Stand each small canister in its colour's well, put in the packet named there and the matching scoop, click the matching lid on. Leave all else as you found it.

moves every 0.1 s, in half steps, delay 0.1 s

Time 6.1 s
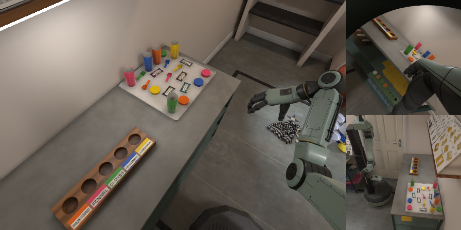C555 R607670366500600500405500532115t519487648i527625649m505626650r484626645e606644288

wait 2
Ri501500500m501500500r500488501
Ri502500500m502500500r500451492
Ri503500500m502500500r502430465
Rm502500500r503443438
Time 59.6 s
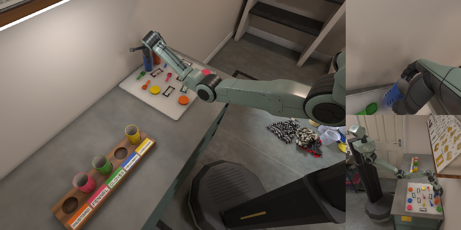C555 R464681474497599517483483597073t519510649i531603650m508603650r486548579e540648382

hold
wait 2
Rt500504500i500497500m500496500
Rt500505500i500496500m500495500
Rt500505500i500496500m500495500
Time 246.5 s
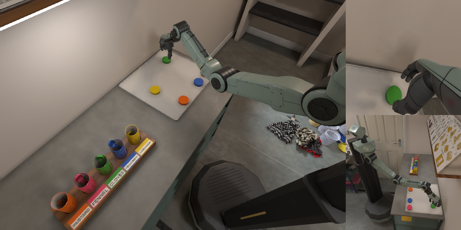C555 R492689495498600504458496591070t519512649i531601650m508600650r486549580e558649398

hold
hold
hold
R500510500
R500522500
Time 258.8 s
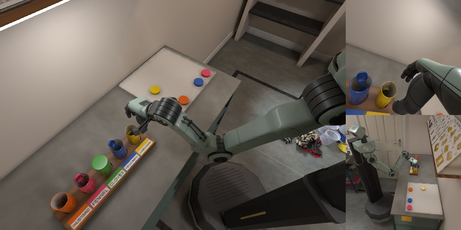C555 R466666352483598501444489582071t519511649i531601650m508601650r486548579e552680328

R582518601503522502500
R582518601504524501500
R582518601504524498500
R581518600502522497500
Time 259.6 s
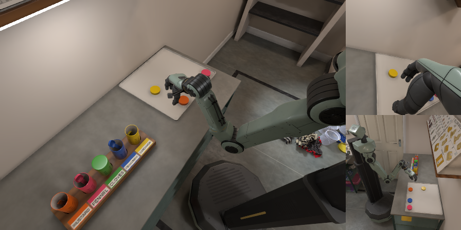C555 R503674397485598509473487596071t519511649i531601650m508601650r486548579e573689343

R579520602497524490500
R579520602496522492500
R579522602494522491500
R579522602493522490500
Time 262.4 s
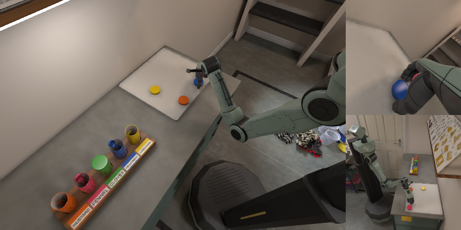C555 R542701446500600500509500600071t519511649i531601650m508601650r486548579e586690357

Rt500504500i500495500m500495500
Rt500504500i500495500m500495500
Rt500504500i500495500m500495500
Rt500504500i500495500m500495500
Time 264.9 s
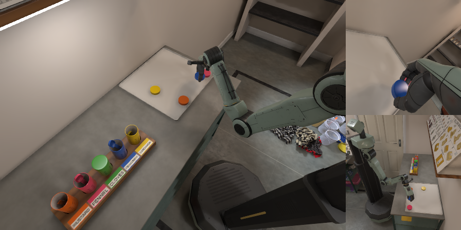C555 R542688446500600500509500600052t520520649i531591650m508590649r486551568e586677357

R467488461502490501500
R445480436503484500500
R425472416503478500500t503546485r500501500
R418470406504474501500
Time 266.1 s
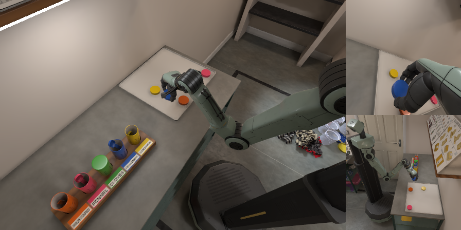C555 R495671393496599510460490591051t519520649i531591650m508591649r486552568e573677341

R414470403502472504500
R414470403502472504500
R416470405502474504500
R416470405502474504500
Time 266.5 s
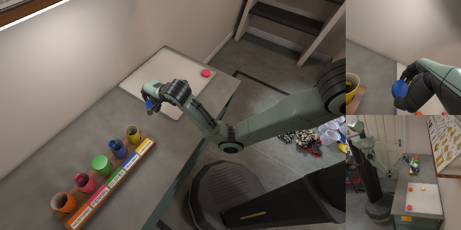C555 R476665371493599511443487581051t519520649i531591650m508591649r486552568e562673335

R414472403502472504500
R414474403502472504500
R419476407502474504500
R431486421501478506500
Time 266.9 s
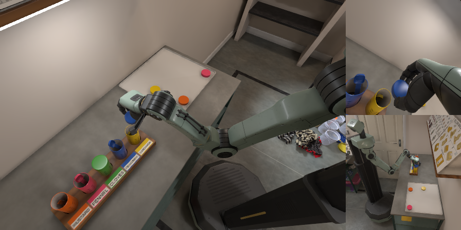C555 R457659350489599512428484568051t519520649i531591650m508591649r486552568e552667327

R446498441501484506500
R467510464499490504500
R483516483499494502500
R494510495
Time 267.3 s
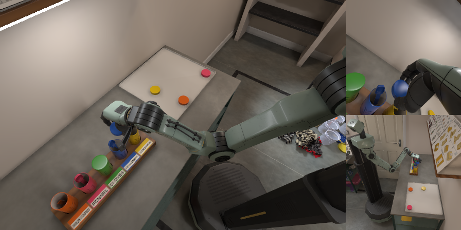C555 R447659338485598511422482559051t519520649i531591650m508591649r486552568e547664322

hold
hold
R496502495498500496500
R491504489495500489500
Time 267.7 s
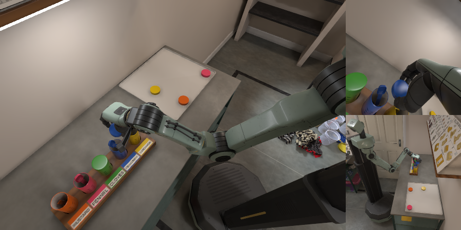C555 R446660338486598511421482559051t519520649i531591650m507591649r486552568e547664322

R486504482493500483500
R482506477489500477500
R482506474489502475500
R483504475490502476500
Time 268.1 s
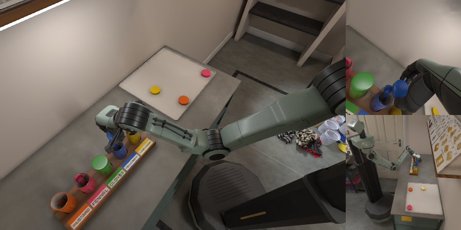C555 R443662333500600504420498560051t519520649i531591650m508591649r486552568e540658322

R485506477491500479500
R486508478490500480500
R491514486494500488500
R496520495496500495500
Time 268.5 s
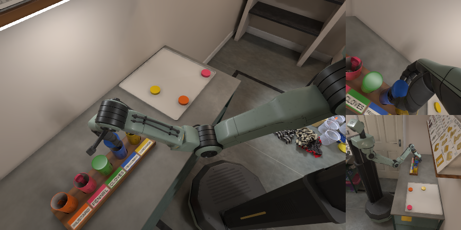C555 R441663328517599497421515560051t519520649i531591650m508591649r486552568e531649321

R501524498
R502522501500500500500
R504516501
R506512499
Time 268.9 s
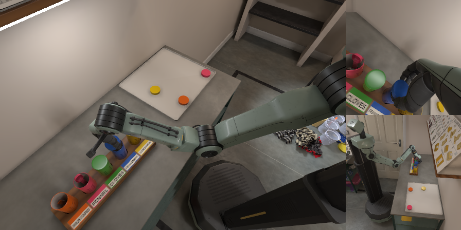C555 R441668328518598497422517560051t519520649i531591650m508591649r486552568e531649321

R507510497
R506510499
R507506500
R510502500
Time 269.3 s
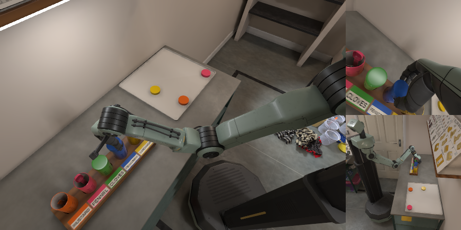C555 R442671327518598497422516560051t519520649i531591650m508591649r486552568e533651321

R511502498500500503500
R512502497503500507500
R511504498502500514500
R508506499502500521500
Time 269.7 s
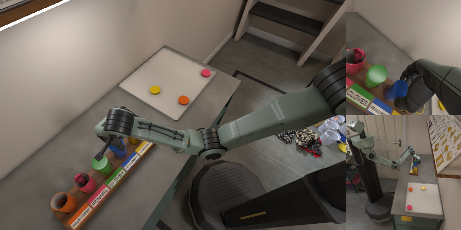C555 R444671327514599498421512560051t519520649i531591650m508591649r486552568e535654320

R506508499502500521500
R501508498503500517500
R497512500503500510500
R496518502
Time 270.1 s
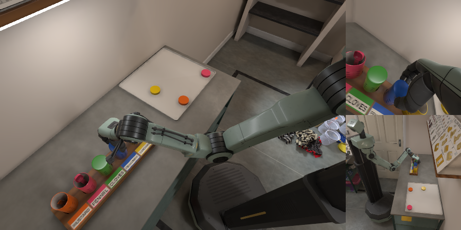C555 R445672327500600499420501560051t519520649i531591650m507591649r486552568e543661320

R496522502
R499526502
R500532500
R500536500
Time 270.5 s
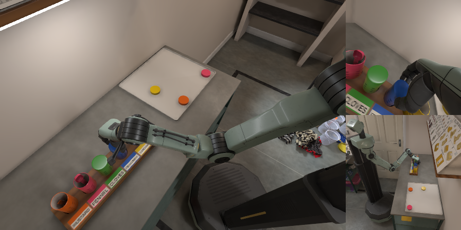C555 R444674327498600500420499560051t518520649i531591650m507590649r486552568e545662320

R498524499
R500512500
R500502500
R500494500
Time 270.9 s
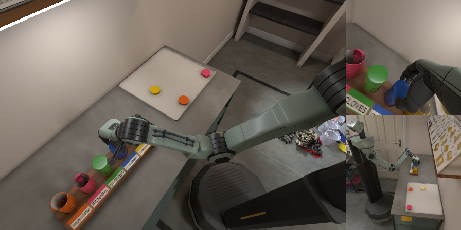C555 R444675327499600500420499560051t518519649i531590649m507590649r486552568e545662320

R500494500
hold
hold
R500498500
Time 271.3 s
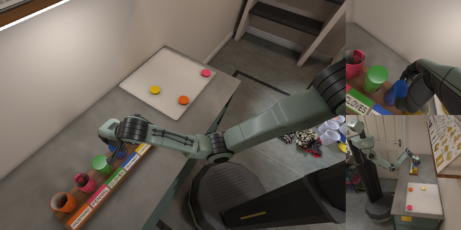C555 R444674327499600500420499560051t518520649i531590649m507590649r486552568e544662320

hold
hold
hold
hold
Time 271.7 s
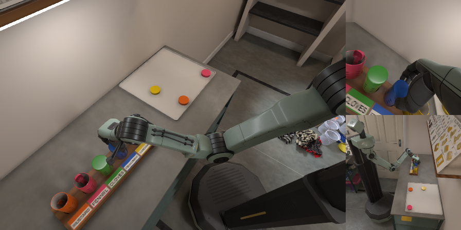C555 R444674327499600500420499560051t518520649i531590649m507590649r486552568e544662320

hold
hold
Rt503524495i499488498m500489497
R501500498t500499500i500499500m500499500
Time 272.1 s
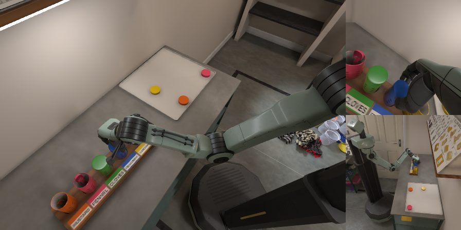C555 R444674327499600500420499560052t518519649i531590649m508590649r486552568e544662320

Ri500501500m500501500
hold
Rt500501500i500501500m500501500
Ri500501500m500501500
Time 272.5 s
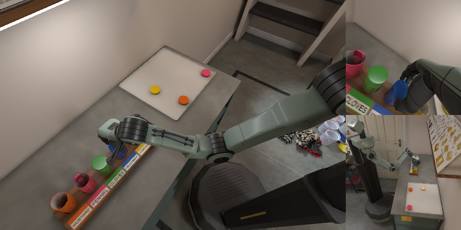C555 R444674327499600500420499560056t518516649i531592650m508592649r486552568e544662320

Rt500497500i500505500m500505500r500500501
Rt501493499i500509500m500509500r500498505
Rt502495499r500497508
Rt502499500i499503500m500503500r500497508
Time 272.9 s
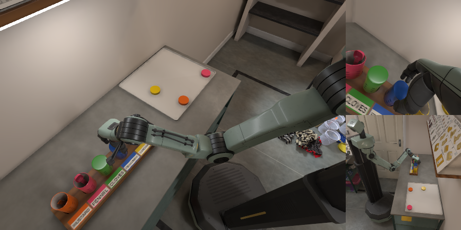C555 R444674327499600500420499560068t518512648i531599650m508599649r487550571e544662320

Ri499499500m500499500r500499506
Rr500500504
Rt500501500
hold
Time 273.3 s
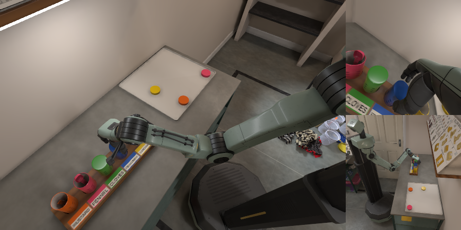C555 R444674327499600500420499560068t520512648i530599650m508599649r486548579e544662320

hold
R502482501t500498500i500502500m501502500
R504466505500502500500
R516456519499506504500t500499500
R531458535500512507500
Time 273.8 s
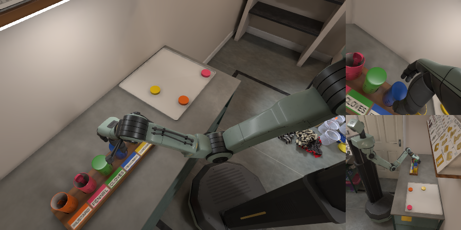C555 R444670327499600500420499561070t519511648i531601650m508601649r486548579e543661320

R555474560501522513500
R576494579499528514500
R585510591499532514500
R585518594501534513500
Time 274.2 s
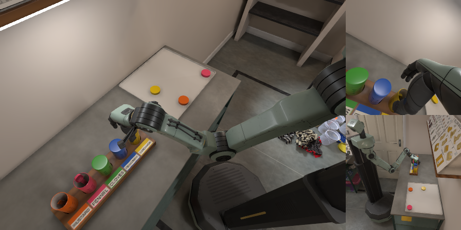C555 R455664340490599501431493572071t520511648i531601650m509601649r486548579e550666324

R585522594502532511500
R585524594501532508500
R584528593500534503500
R584528593500534500500
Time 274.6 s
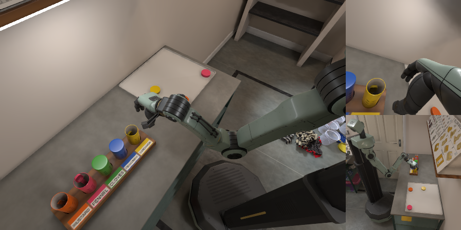C555 R474668360481598504451487586071t520511648i531601650m509601649r486548579e566675330

R581528593500532497500
R581530593497532493500
R582530594495534489500
R581530593494534488500
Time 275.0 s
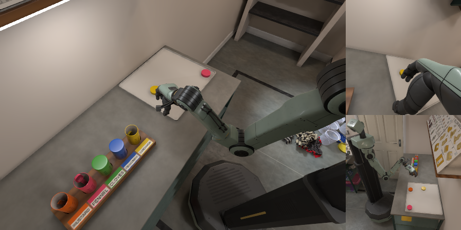C555 R492674381483598507474489596071t520511648i531601650m509601649r486548579e576679334

R578532593493532485500
R575534591492532484500
R564536576492528487500
R549536558494522488500
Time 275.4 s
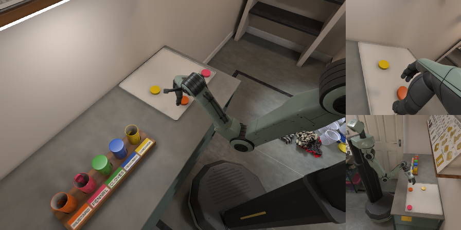C555 R510681401494600503498497600071t520511648i531601650m509601649r486548579e579679340

R531532535497514490500
R513526517
R504516505501502498500
hold
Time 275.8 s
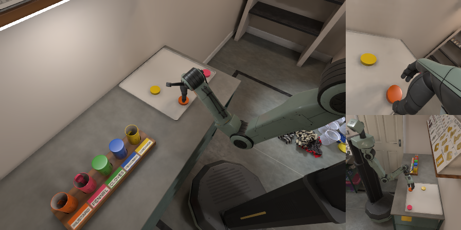C555 R517688410500600500508500600071t520511648i531601650m509601649r486548579e581679343

hold
R500510500
R502522501
R502534501
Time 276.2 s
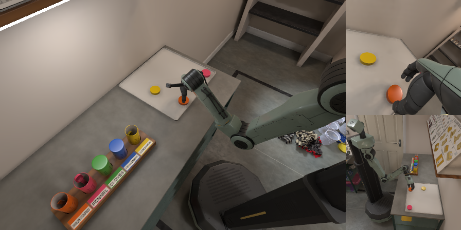C555 R518690410500600500509500600071t520511648i531601650m509601649r486548579e581679342

R502540501
R502538501500500500500
R500532500
R500520500
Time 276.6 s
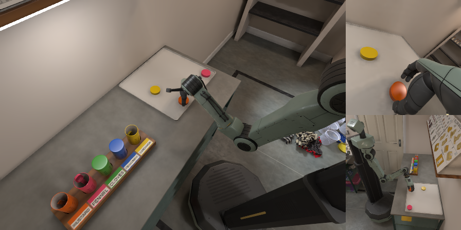C555 R518698410500600500509500600071t520511648i531601650m509601649r486548579e585681340

R501512498
hold
hold
hold
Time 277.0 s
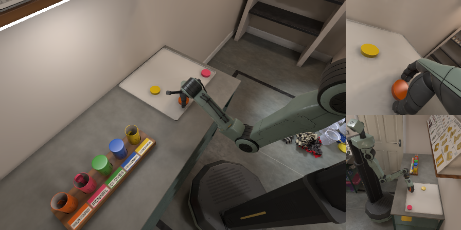C555 R518701410500600500509500600071t520511648i531601650m509601649r486548579e586681340

Rt500505500i500496500m500497500
Rt500506500i500494500m500495500
hold
Rt500505500i500495500m500495500
Ri500495500m500496500
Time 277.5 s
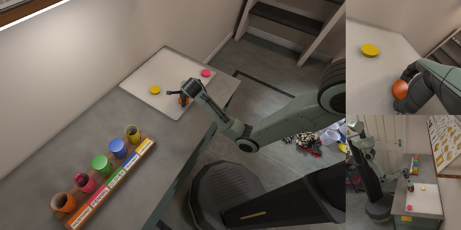C555 R518701410500600500509500600061t520516648i530596650m509597649r486548579e586681340

Rt500504500i500495500m500495500
Rt500499500i500501500m500496500
Rt500507500i500497500m499498500
Rt502525496i499489499m499491498r500500498
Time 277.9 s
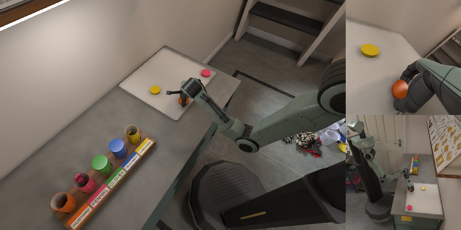C555 R518701410500600500509500600057t519517649i531593650m509592650r486548579e586681340

Rt503541490i498480497m499483495r500500496
R500490500t504544486i498477495m500479493
R498470499500498500500t504545486i498474494m500477493r500500497
R491446491500492500500r500500497
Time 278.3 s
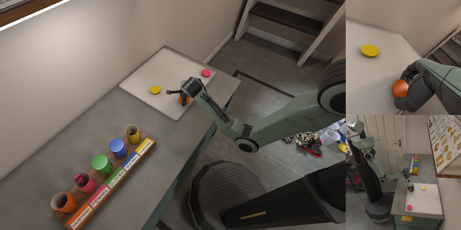C555 R518699410500600500509500600052t520521648i531593650m508592649r487548576e586681340

R481426479501484498500m499477493r500500497
R462420460503476500500t504545485r500501497
R443426439503472500500r500501497
R429438424503470500500
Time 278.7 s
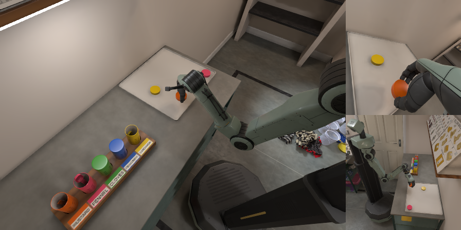C555 R512683403500600502495498600051t519521649i531591650m508591649r486549572e580679341

R422448417503470500500r500501497
R419456414503468500500
R417462410502468501500
R415468409502468504500t505546485r500502499
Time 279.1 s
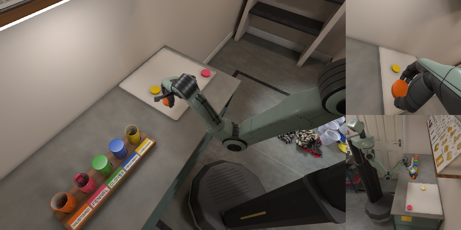C555 R497673387500600505474495596051t519521649i531591650m508591649r486550569e569676338

R415472409502468504500
R415474409502468501500
R415476409502468501500
R415478409502468504500
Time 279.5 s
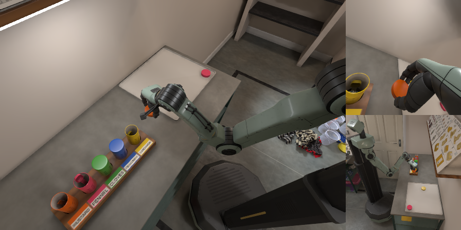C555 R476665364497600507449492586051t519521649i531591650m508591649r486552568e559672332

R415480409501470506500
R414480408501468506500
R414482408502468504500
R415484409502468504500
